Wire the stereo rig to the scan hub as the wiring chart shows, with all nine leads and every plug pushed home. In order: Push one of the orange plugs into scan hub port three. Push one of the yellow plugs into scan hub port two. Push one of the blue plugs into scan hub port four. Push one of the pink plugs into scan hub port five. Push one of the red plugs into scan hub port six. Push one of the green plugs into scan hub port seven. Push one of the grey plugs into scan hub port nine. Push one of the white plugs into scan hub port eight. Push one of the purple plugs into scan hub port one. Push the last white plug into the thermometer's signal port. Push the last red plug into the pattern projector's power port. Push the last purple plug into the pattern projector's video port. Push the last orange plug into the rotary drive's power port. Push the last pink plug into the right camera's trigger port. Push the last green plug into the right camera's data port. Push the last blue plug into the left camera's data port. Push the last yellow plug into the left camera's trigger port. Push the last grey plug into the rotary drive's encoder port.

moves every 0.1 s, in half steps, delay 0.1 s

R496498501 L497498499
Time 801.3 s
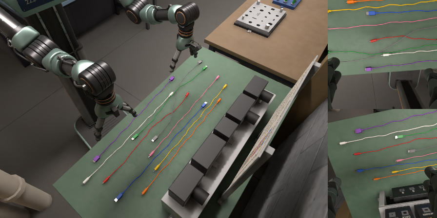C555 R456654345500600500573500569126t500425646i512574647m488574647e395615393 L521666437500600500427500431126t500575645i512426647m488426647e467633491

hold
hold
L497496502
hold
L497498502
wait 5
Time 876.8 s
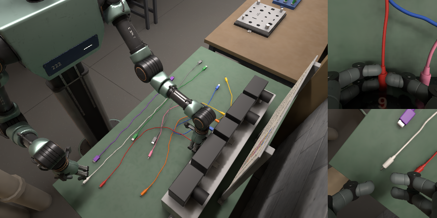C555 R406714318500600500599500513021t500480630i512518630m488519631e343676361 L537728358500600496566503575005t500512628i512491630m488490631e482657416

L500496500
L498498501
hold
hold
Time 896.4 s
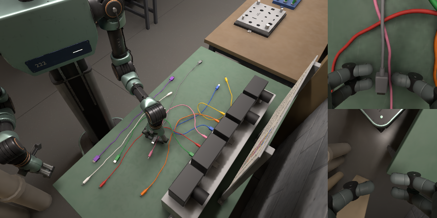C555 R369714322500600500599500484021t500480630i512518630m488519631e322676382 L486736371495600500588505452025t500521629i512479630m488480631e448679439

Lt500501501
Lt500496501i500504500m500504500
Lt500495501i500505500m500505500
Lt500496501i500505500m500505500
Lt500498501i500505500m500505500
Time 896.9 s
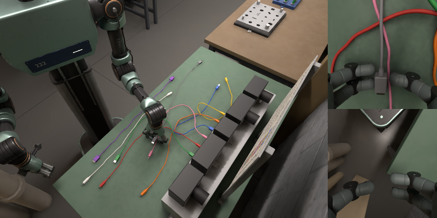C555 R370714322500600500599500484021t500480630i512518630m488519631e322676382 L486736371495600500588504452017t500517629i512483631m488483631e448679440

Lt500498501i500505500m500500499
Li500505500m500499499
Lt500497500i500505500m500499500
Lt500501500i500501500
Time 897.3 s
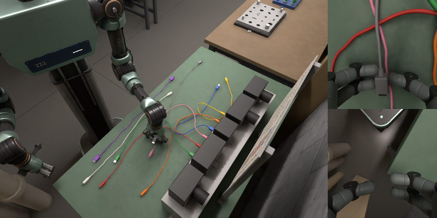C555 R370714322500600500599500484021t500480630i512518630m488519631e322676382 L486736371495600500588504452013t500516629i512488631m488484630e448679440

Lt500495497i500505497m500507498
Lt500488493i500510494m500512495
Lt500484490i500514492m500515492
Lt500484491
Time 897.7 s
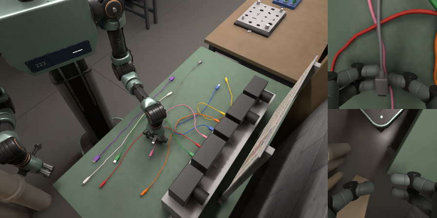C555 R370714322500600500599500484021t500480630i512518630m488519631e322676382 L486736371495600500588505452009t500514628i512490629m488486630e448679440

hold
Lm500514493
L498500501
L498498501
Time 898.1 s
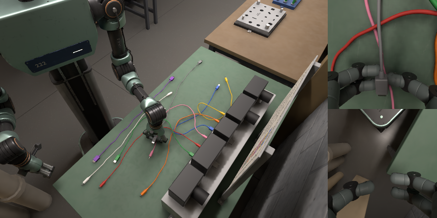C555 R370714322500600500599500484021t500480630i512518630m488519631e322676382 L486736371495600500588505452008t500513628i512491629m488486630e448679440

L498490501498498501500
L500480500497494502500
L502464496497492502500
L505454489495490503500
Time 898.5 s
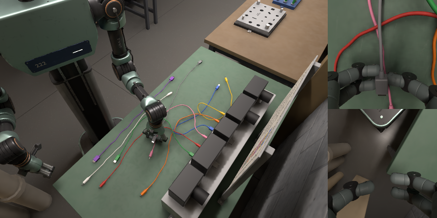C555 R370714322500600500599500484021t500480630i512518630m488519631e322676382 L486733371494600499589505455008t500513628i512491629m488486630e448679440

L506460487497492502500
L504474488498494501500
L502488492
hold
